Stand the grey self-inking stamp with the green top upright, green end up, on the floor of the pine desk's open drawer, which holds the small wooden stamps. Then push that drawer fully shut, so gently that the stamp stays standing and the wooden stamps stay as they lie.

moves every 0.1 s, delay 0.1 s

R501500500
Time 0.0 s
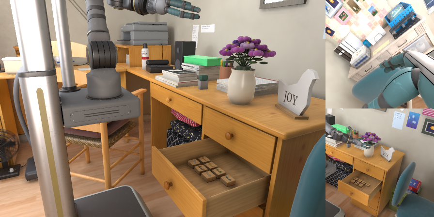C518 R518484409598512516511529405081t513490603i518589604m503590605e431457494

R505502505t500506501i500494501m500494500
R512505512499499498500t500511501i500489501m500488500
R521510525498497497500t500511501i500488501m500488500
R530515537498496497500t500512500i500489500m500488500
R534518547498495499500t500511500i500490500m500489500
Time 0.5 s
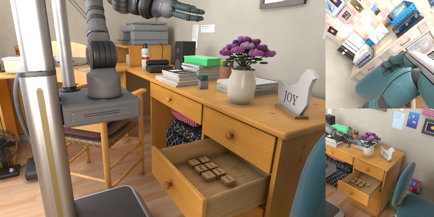C518 R522486414598510517514527405066t513500605i518578606m503579605e430458495

R535520553498495501500t500510500i500494500m500496500
R532521556497495505500t500502500i500499500m500499500
R529522559497495508500t500503500i500499500m500499500
R525521560497495511500t501516498i500489499m500493499
R520521561497495514500t500501500i500498500m500497500
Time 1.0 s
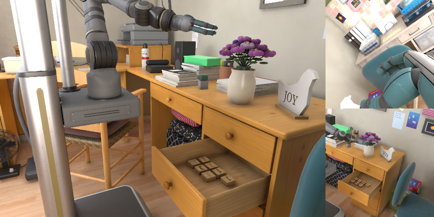C518 R536495438596516524519524405049t513509605i518571606m503572605e428460499

R516521562497495517500t500508499i500494499m500496499
R513520563497495518500t499493500i500504500m500501500
R510521563497495519500t500495500
R507521563496495520500
R504522565496495520500
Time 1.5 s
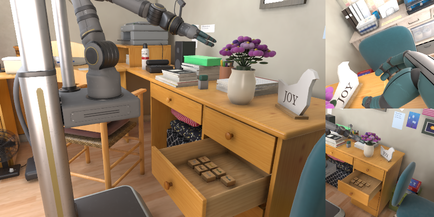C518 R541505466587541529520525405043t513512604i518567605m503568605e420458488

R502522566496494520500
R501522566496494518500
R501521565495494517500
R501520565495494515500
R501520565494494513500
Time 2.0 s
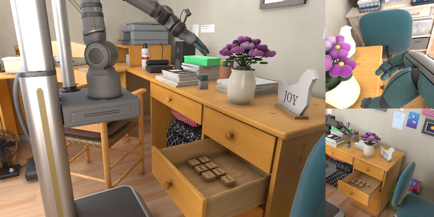C518 R541516495569565531521523405045t513511604i518568605m503569605e432454479

R502520565494494511500
R502521565494495509500
R503520565493495507500e571515505
R503520566493495506500
R504520566492495504500
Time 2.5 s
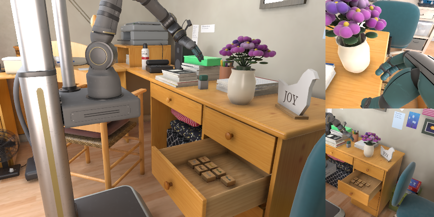C518 R541525525556578528525517405045t513511604i518568605m503569605e458455478

R504521566492495502500
R505521564492495500500
R505520561492495498500
R505517552492496497500
R504512539494497497500
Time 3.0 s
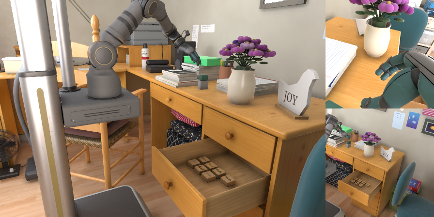C518 R543534553552583522532505405045t513511604i518568605m503569605e481471494

R503507523
R502502510499499499500
hold
hold
hold
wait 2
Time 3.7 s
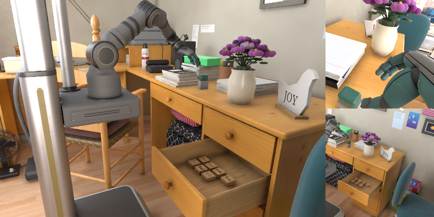C518 R544536561554582519534500406045t513511604i518568605m503569605e483479505

hold
R501499499
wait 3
R504506501500501500500
R509514503500503500500
R516526506500504500500
R522533508500505500500
R524535508500504500500
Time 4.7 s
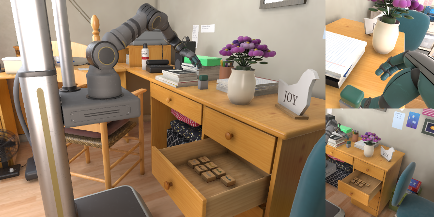C518 R546540562554582517531500405045t513511604i518568605m503569605e485483507

R522532507
R517525504501501499500
R512518502
R506509501
R503503500500500500500
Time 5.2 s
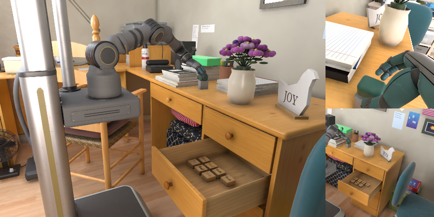C518 R555554565555582515527500404045t513511604i518568605m503569605e487497514

hold
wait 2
Rt500503500i500497500m500498500
Rt500506500i500495500m500496500
Ri500495500m500496500
Rt500505500i500495500m500496500
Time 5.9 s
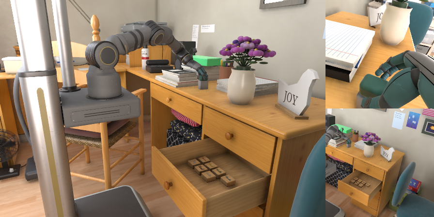C518 R556555565555582515527500404042t513512604i518566605m503567605e487498514

Rt500504500i500495500m500496500
Rt500503500i500495500m500496500
Rt500503500i500495500m500496500
Rt500504500i500495500m500496500
Rt500499500i500498500m500496500
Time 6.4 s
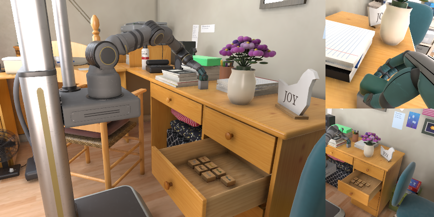C518 R556555565555582515527500404030t513518604i518559605m504561605e487498514

Ri500501500m500496500
R500500500i500501500m500498501
Rt500508499i500495499m500500499
Rt501515497i500491498m500499499
Rt501519495i499488497m500497498
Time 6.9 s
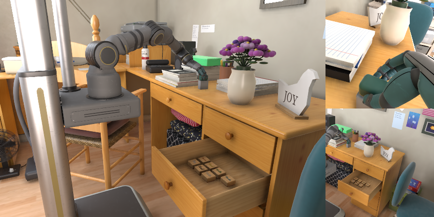C518 R556555565555582515527500404028t513517604i518558605m504558605e487498515

R500498498t501517496m500496499
R497492493i499488497m500495499
R494484485
R488479470
R483478456
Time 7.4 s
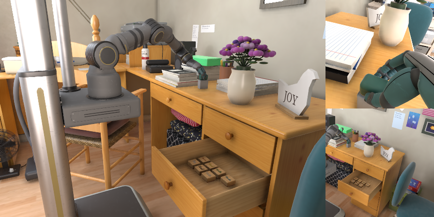C518 R555553563555582515527500404025t513520604i517557605m503558605e488495512

R479482443
R477486438
R477492435500501501500
R477496435500502501500
R479500434
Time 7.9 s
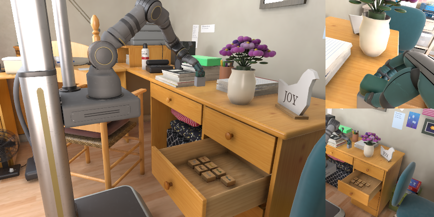C518 R546545541555582516527500404025t513520604i517557605m503558605e484473494

R480503434499502500500
R482508434499502500500
R484513435499503500500
R487521436
R491527439500502501500
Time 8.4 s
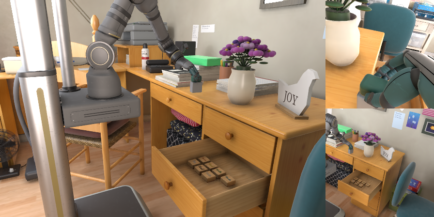C518 R538548512556582514525500403025t513520604i517557605m503558605e470460480

R497535443500502501500
R502541447e521510487
R507548452500502501500e535518486
R509551455e542525485
R512552459500502500500e544531485
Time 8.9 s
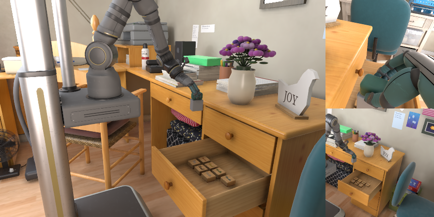C518 R536563487556582513522500402025t512520604i517557605m503558605e473461475

R512552459
R513551458
R511551457500501500500
R510550455
R509549454
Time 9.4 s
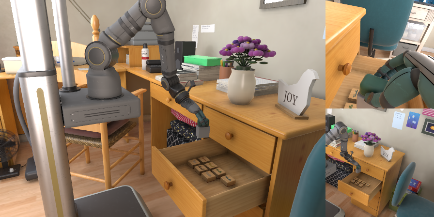C518 R542587468556582512520500402025t513520604i517557605m503558605e491476468

R508547452
R506546452
R505545453
R504544458e509542474
R504537468
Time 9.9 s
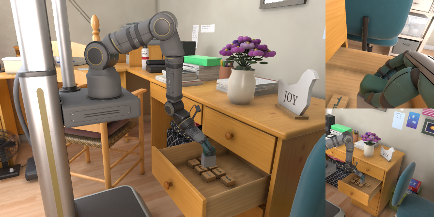C518 R545608447556582512520500402025t513520604i517557605m503558605e501494458

R502529480
R502516491
hold
hold
hold
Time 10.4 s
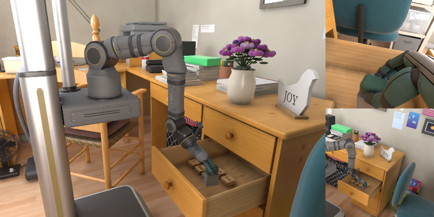C518 R546620438556582512520500402025t512520604i517557605m503558605e503506452

hold
hold
R500500501
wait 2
R502507502
R504515503
R505523503
R505525503
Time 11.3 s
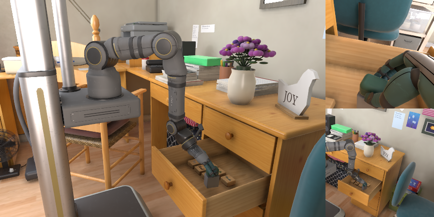C518 R547623439556582511520500402025t512520604i517557605m503558605e503508452

R503521502
R502515501
hold
hold
hold
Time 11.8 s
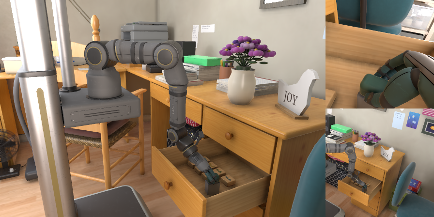C518 R548631440556582511520500402025t513520604i517557605m503558605e504517453

Rt502512498i500491498
R500500500t501504499i500497499m500499499
Rt500499500i500501500m500501500
Ri500502500m500502500
Rt500499500i500502500m500502500
Rt500498500i500503500m500503500
Rt500494500i500507500m500506500
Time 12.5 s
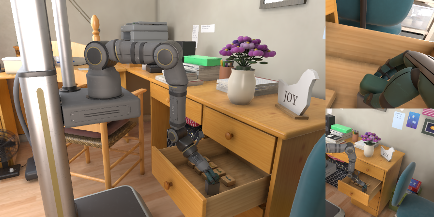C518 R548631440556582512520500402029t513518604i518559606m503560605e504517453

R500500500t500492500i500509500m500508500
Rt500494500
hold
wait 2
R499498500
R495491499
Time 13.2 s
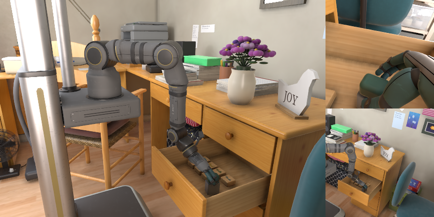C518 R548631440556582512520500402045t513510605i518568606m503568605e504517453

R489481496
R479469490
R470461484500499499500
R462460476501496497500
R457464469502492494500
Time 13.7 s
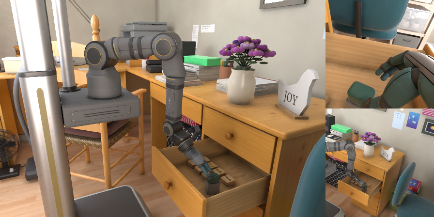C518 R542621437556582512520500402045t513510605i518568606m503568605e502507451

R454472463502489492500
R452480461503487492500
R452493459503487492500
R455505459503488492500
R464523465502490493500
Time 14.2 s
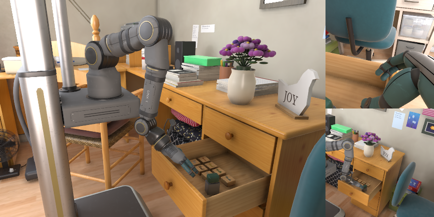C518 R522610421561576523535500406045t513510605i518568606m503568605e492499436

R476534474502493495500
R489537486501496498500
R498530495
R501518500
hold
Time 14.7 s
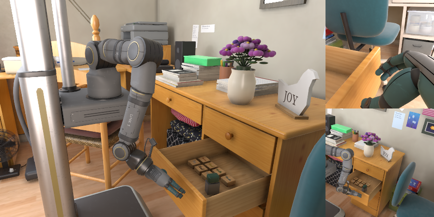C518 R512622411564570532544500410045t513510605i518568606m503568605e486515424

R501501500
hold
hold
hold
R506499503
R511499506
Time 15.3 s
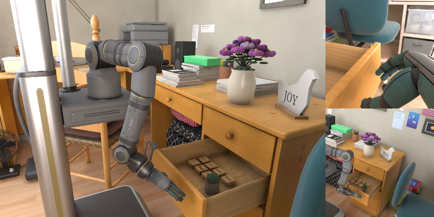C518 R512624411563571531544500410045t513510605i518568606m503568605e486517424

R517500509
R520500510
R525500512
R533500517
R540500520
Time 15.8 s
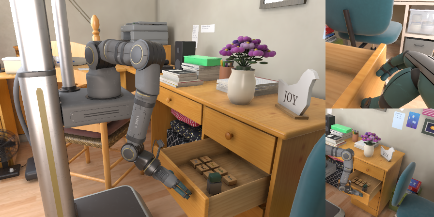C518 R519624414564571530543500410045t513510605i516568605m503568605e488516427

R545500523i502502500
R548500524
R549500525i503502500
R549500524
R548500524i503502501
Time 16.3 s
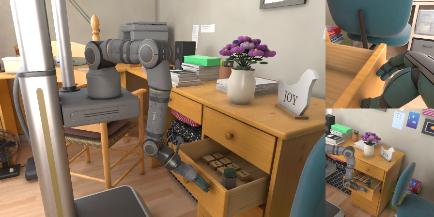C518 R537624423563571530543500410045t513510604i516568605m503568605e494514433

R548500524i503502501
R548500525i504502501
R549500525i504503501
R549499525i504503501
R548499524i504503501
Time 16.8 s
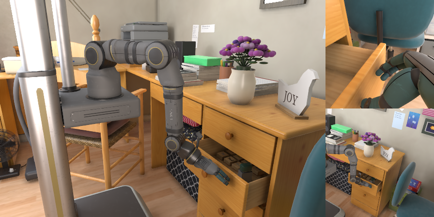C518 R556624433563571531543500410045t513510604i517568605m503568605e499515441

R546499523
R542499521i504503500
R538499519
R530499515
R524498512
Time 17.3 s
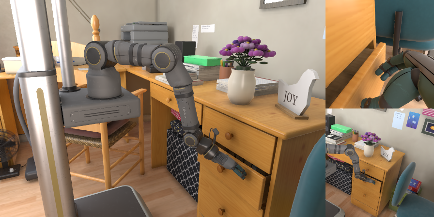C518 R573624441563571531543501410046t513510604i518568605m503568605e503519449

R519498509
R517498508
R516498508
R514498507
R514499507
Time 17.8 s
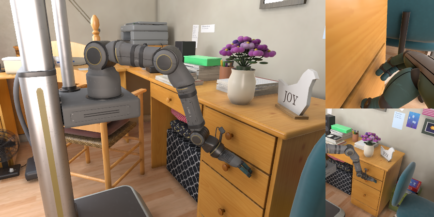C518 R578624444563571530542501409045t513510604i517568605m503568605e504521453

hold
Ri505504501
R511500507
Ri507504501
R510500506t502501500i508504501
R504500503
R495498498i509504501
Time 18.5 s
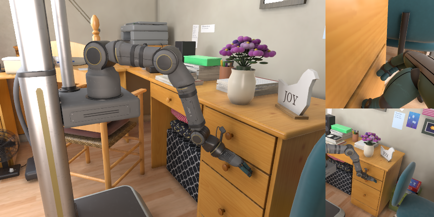C518 R579624444564571529542500409045t511510604i515568605m503568605e504521453

R482495491
R468490484i507502501
R458487480i500499500
R459483480i496497500
R468484484i495497499
